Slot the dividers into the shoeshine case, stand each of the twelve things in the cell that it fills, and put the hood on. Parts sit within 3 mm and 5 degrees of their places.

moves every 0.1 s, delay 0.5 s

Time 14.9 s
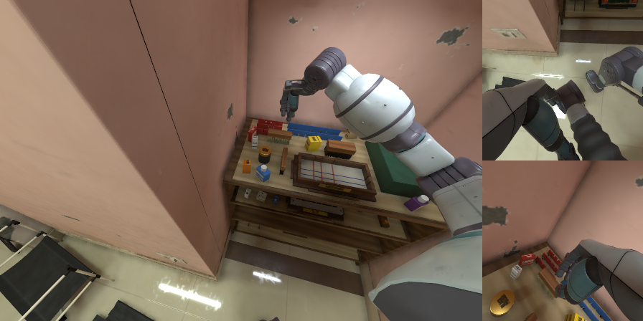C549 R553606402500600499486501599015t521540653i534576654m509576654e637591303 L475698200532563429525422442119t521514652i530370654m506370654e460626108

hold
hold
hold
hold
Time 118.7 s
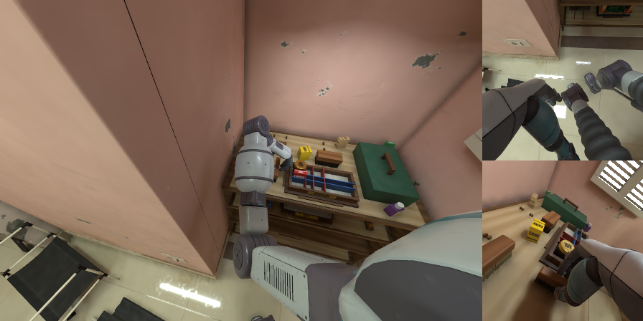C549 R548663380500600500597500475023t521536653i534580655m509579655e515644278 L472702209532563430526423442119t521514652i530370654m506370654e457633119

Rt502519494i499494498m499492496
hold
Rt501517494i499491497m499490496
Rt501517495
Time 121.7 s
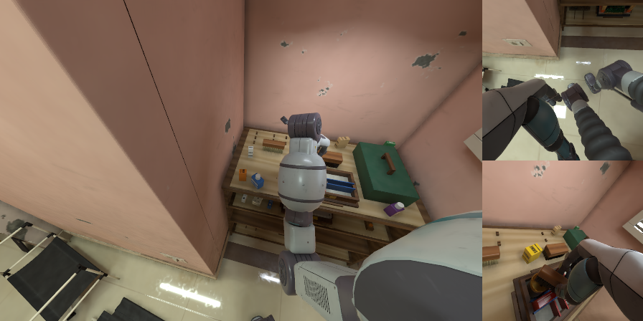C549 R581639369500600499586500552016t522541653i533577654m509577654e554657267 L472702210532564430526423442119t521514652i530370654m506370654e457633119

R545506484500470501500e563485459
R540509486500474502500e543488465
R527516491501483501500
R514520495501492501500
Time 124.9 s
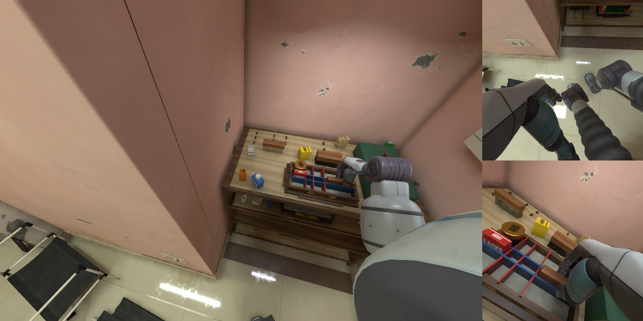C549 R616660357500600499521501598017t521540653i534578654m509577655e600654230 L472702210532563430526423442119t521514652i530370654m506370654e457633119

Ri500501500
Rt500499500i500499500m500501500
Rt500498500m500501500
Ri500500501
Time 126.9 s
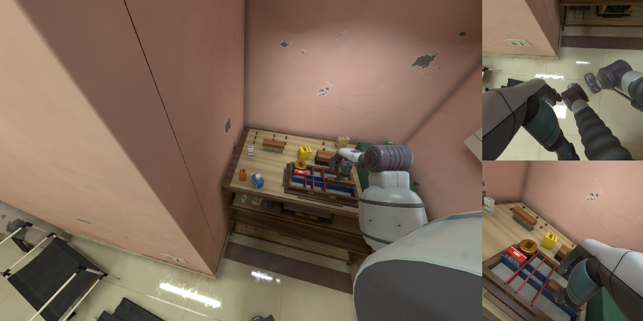C549 R600648358501600500507500600034t522531654i534585655m509585655e601653236 L472702209532563430526423442119t521514652i530370654m506370654e457633119

R441504504500485501500e488503515
R441503504500485501500
R441504505500485501500
R441505505500485501500
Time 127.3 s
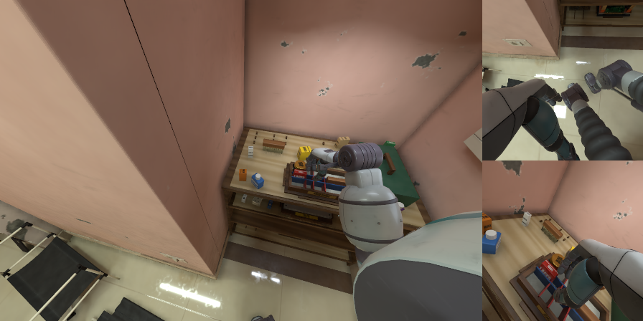C549 R576649360501600500486500599034t522531654i534585655m509585655e597654240 L472702210532564430526423442119t521514652i530370654m506370654e457633119

R442504505500486501500
R443503504500486501500e480502521
R449503503500487501500
R459503503500490501500
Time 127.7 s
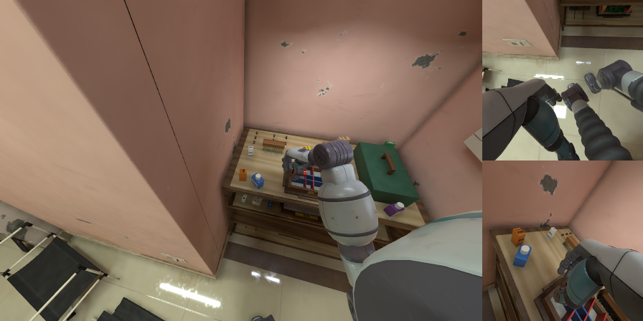C549 R556651361500600500469500595034t522531654i534585655m509585655e594655245 L472702210532564430526423442119t521514652i530370654m506370654e457633119

R474502502500493501500
R488501501
R498500500
hold
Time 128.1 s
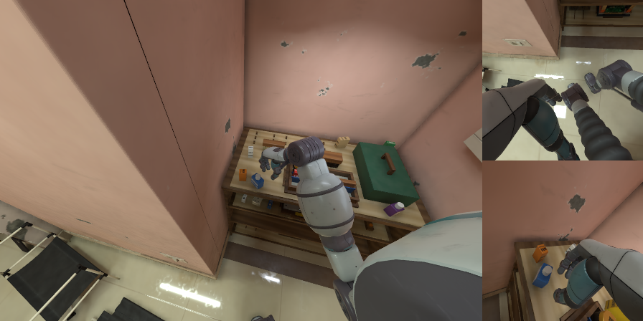C549 R533652363501600500451501587034t522531654i534585655m509585655e588656253 L472702210532563430526423442119t521514652i530370654m506370654e457633119

hold
R501508500
R501515501t500504500i500497500m500498500
R501520500t500507500i500494500m500494500
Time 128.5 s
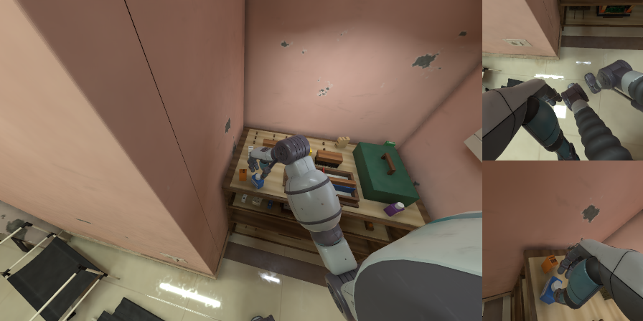C549 R523653364500600500443501582034t522531654i534585655m509586655e584656258 L472702210532563430526423442119t521514652i530370654m506370654e457633119

R500517500i500494500
R500511500t500505500i500494500m500494500
Rt500503499i500498499m500498499
Rt500508498i499496499m500496499
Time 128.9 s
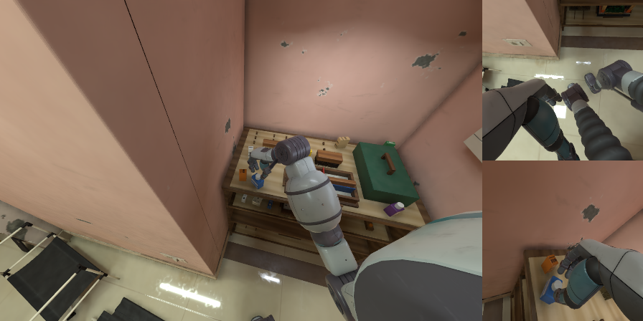C549 R524656364500600499444500583033t522531654i534584655m509585655e584656256 L472702210532563430526423442119t521514652i530370654m506370654e457633119

Rt501513496i499493498m500494497
Rt501511497m500495498
hold
hold
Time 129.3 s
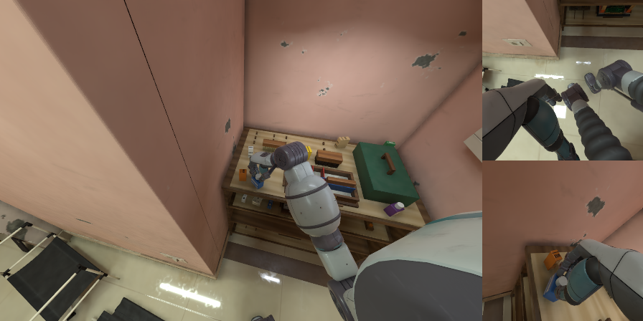C549 R524660364500600500444500583019t522538653i534577655m509578655e585656254 L472702210532564430526423442119t521514652i530370654m506370654e457633119

R500490500500501500500t501510497
R502480499500503500500t501511497m499495498
R508474499500512500500i499494498
R515476499500522500500t501512497e480505497
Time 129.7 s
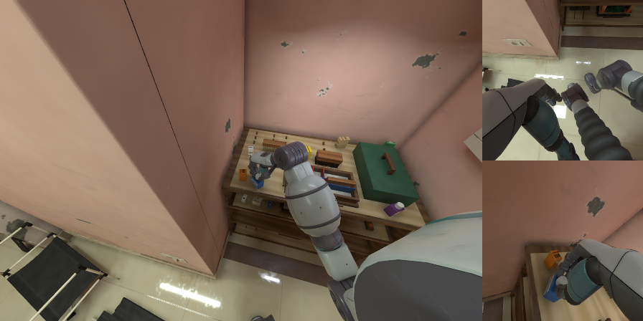C549 R524660364500600500444500583015t522541652i534576654m509577654e585656254 L472702210532563430526423442119t521514652i530370654m506370654e457633119

R519481498500529500500t501513496i499493498m500494498e487504495
R520487497500531500500t501514496i499492498e497501496
R520491498500532499500e498501497
R521492498500532499500m500493498e502499501
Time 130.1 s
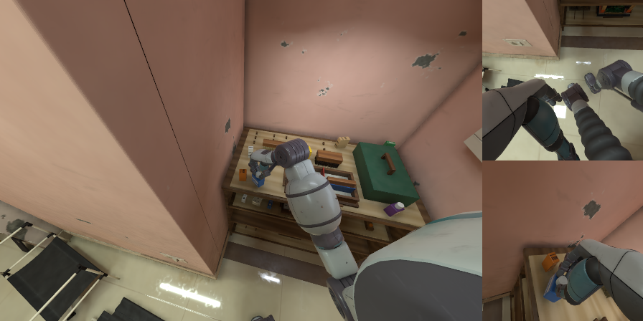C549 R524655364500600500446500584015t522541652i534576654m509577654e584656255 L472702210532563430526423442119t521514652i530370654m506370654e457633119

R520491498500532499500e497500504
R520492498500531499500e491501505
R520492498500531500500e490500509
R520492498500532499500e495498513
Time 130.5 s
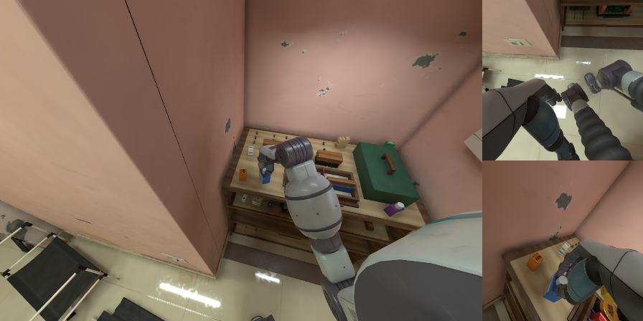C549 R532649363499600500482500598014t521542652i534576654m509577654e580657254 L472702210532563430526423442119t521514652i530370654m506370654e458633119

R521491499500532499500e490499515
R520492499500532499500e480500514
R520492499499531499500e461503509
R519491499499530499500e434503504
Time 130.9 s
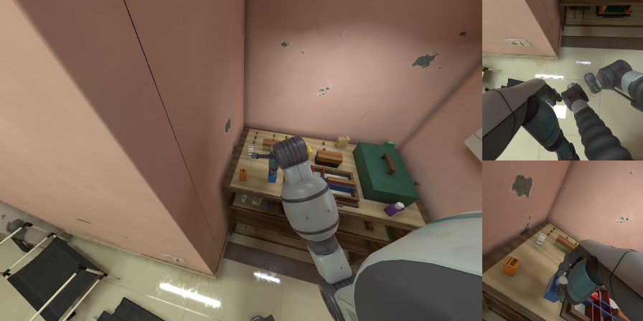C549 R540645362499600500525500597014t521542653i534575654m509576654e578658254 L472702210532563430526423442119t521514652i530370654m506370654e457633119

R519492498499531499500e415501501
R519493497499531499500e415496504
R520493497499532498500t503514496e425490510
R520492497499532498500e435485515
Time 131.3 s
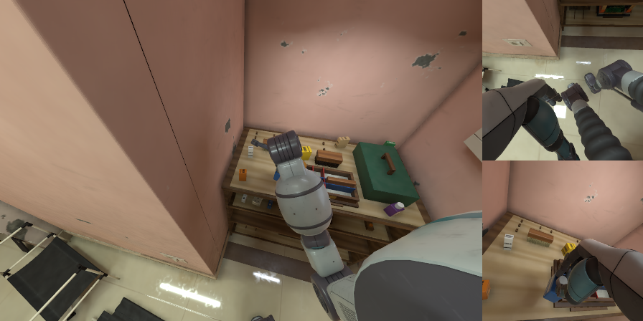C549 R548642362499600501564500577014t521542653i534575654m509576654e574658259 L472702210532563430526423442119t521514652i530370654m506370654e457633119

R520492498499532498500e442481519
R520492498499531498500e448478523
R520494498499531498500e453476525
R519496499499530498500e460476525
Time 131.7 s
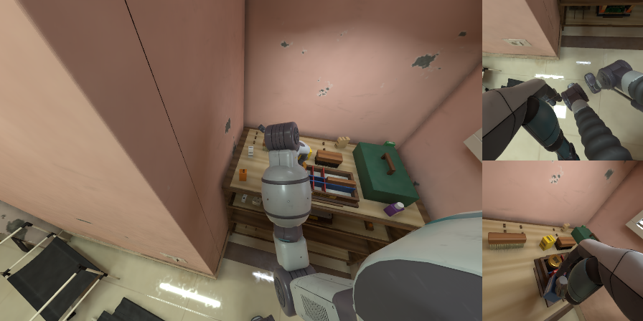C549 R557638361498600501592501539014t521542653i534575654m509576654e538656262 L472702210532563430526423442119t521514652i530370654m506370654e458633119

R514504499500523499500e474483517
R508512500500513499500e490494505
R504513499499506499500
hold
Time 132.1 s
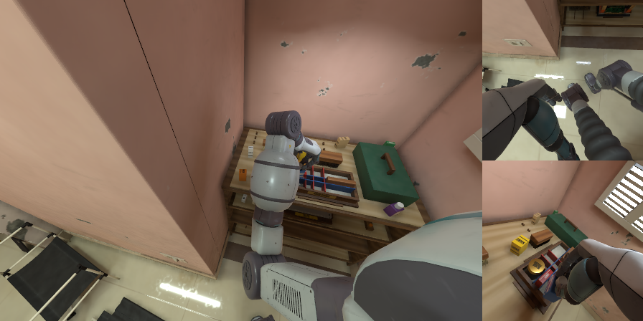C549 R564636360499600500600501502014t522541653i534575655m509576654e521651268 L472702210532563430526423442119t521514652i530370654m506370654e457633119

hold
hold
hold
R500508501500500499500e506505494
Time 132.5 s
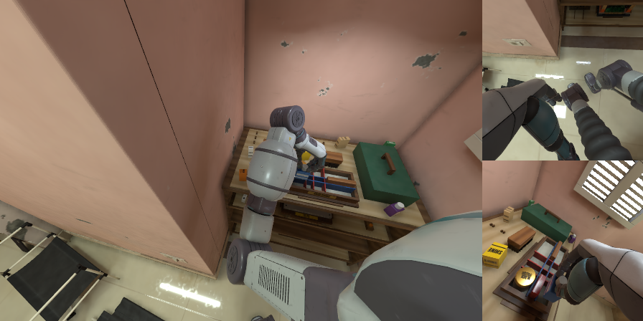C549 R569638359500600501597500475014t522541653i534575655m509576654e510644274 L472702209532563430526423442119t521514652i530370654m506370654e457633119

R500516501501501498500e511508490
R500521500e513510487
R500520500500500499500e511509489
R500517500e509507492
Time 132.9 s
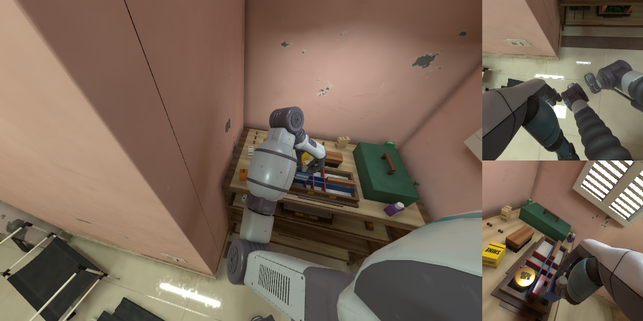C549 R569638360500600500597500474014t522541653i534575655m509576654e510644274 L472702210532563430526423442119t521514652i530370654m506370654e457633119

R500514500e508506493
R500511500e507504494
R500511500t501514496i498492497e507504494
hold
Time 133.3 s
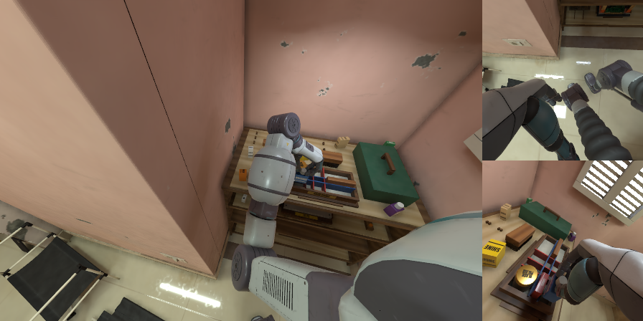C549 R569645360502600501596498473014t522541653i534575655m509576654e513647271 L472702210532563430526423442119t521514652i530370654m506370654e457633119

R500503500
hold
hold
hold
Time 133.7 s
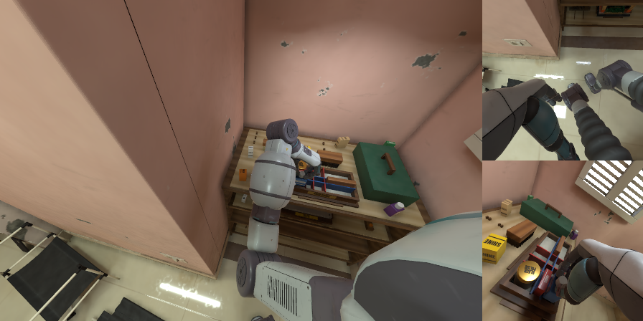C549 R569650360503600500596497473014t522541653i534575655m509576654e517649268 L472702210532564430526423442119t521514652i530370654m506370654e457633119

R500506500e504502497
R500513500e508505494
R500515500e510505493
R500511500t501510497i499494498m500495498e508504495
R500505500t500504499i500498499m500498499
Rt500499500i500501500m500501500
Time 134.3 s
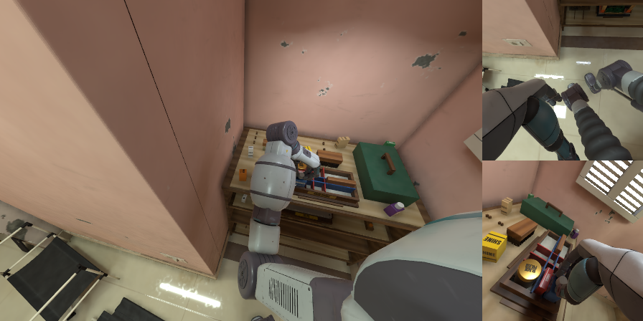C549 R569652360503600500596498474014t522541653i534575654m509576654e518650267 L472702210532563430526423442119t521514652i530370654m506370654e457633119

R500500500
Rt500499500i500501500m500501500
Rt500499500m500501500
Rt500498500i500502500m500503500
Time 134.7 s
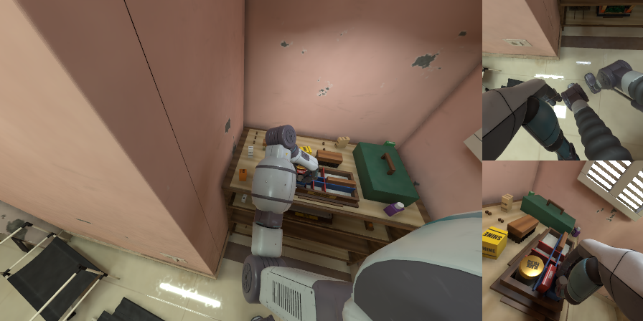C549 R569657360503600500596497473014t522541653i534575654m509576654e521651265 L472702210532564430526423442119t521514652i530370654m506370654e457633119

Rt500498500i499502500
Rt500498500
Ri500501500
hold
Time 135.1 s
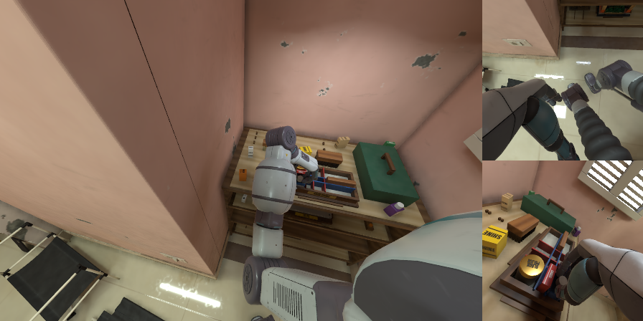C549 R569657360503600500596497474017t522539653i534577654m509577654e522652264 L472702210532563430526423442119t521514652i530370654m506370654e457633119

Rm500499500
hold
hold
R500491500e494497504
R501482500t500498500i500502500m500502500e490494509
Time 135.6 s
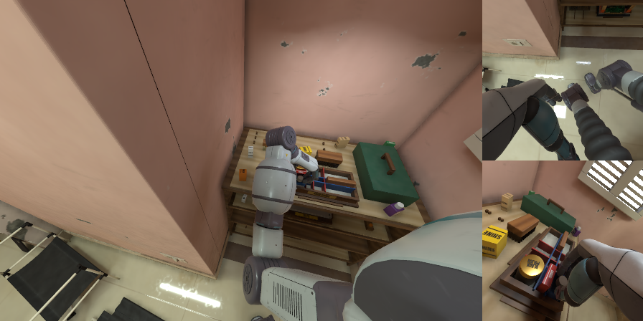C549 R569657360503600500596498474022t521537653i534579654m509580654e522652264 L472702210532563430526423442119t521514652i530370654m506370654e457633119

R509472497t500494500i500505500m500506500e492494512
R522472492500498500500i500505500e501497510
R537482488500497500500e519505503
R548495484500496500500e536513495
